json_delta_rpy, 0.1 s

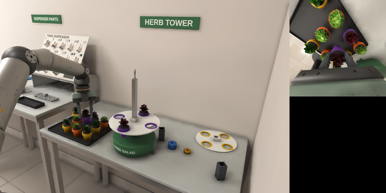R 621 246 96, -13 -17 -98, 79 -61 0, 45. Base. Camera -58 -470 560, 82 45 -35, 49 -87 2

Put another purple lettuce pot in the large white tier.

{"arm": {"position": {"x": -0.2, "y": -15.7, "z": 19.2}, "grip": 0.37}}
